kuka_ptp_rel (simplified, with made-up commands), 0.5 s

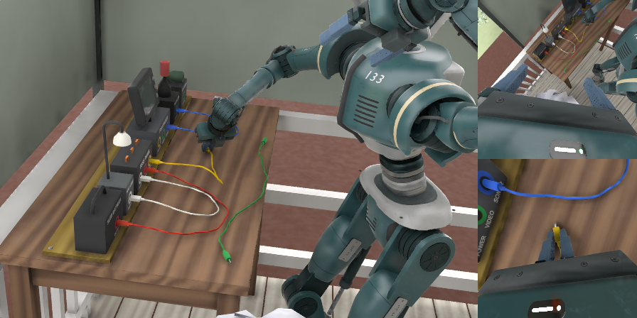R joints 23 67 -50 112 -149 96 125, 364 -453 836, 8 -57 -82, -99 -13 0, 12. L joints 21 115 27 98 -26 88 -58, 307 297 1401, 38 -63 -67, -91 -13 -39, 110. Torso joints 429. Base. Camera 812 1298 1747, -27 -85 -46, -96 26 7

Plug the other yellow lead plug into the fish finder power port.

R: PTP_REL {A1 1.04, A2 2.23, A3 1.34, A4 3.26, A5 2.02, A6 1.56, A7 -1.48}
R: GRIP(0.3)
L: PTP_REL {A1 0.13, A2 -0.08, A3 -0.03, A4 0.06, A5 -0.04, A6 0.05, A7 0.06}
